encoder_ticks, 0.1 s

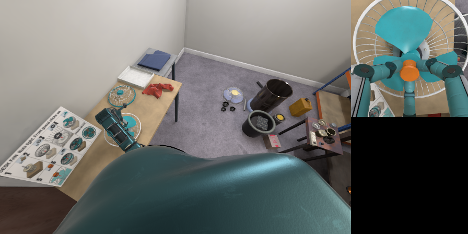R joints -19 22 87 -13 -70 -159, 555 138 198, 3 3 -100, -100 3 -3, 26, tips 0 -21 151, 18 11 152, -19 11 152. Torso joints 842. Base. Camera 89 -29 919, 44 -21 -87, -44 -90 0
1836,2297,3043,1898,1257,242,26,0,-21,151,18,11,152,-19,11,152,842,0,0,2048

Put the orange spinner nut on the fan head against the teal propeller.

1831,2289,3053,1889,1261,246,12,0,-11,147,4,1,144,-4,2,144,842,0,0,2048
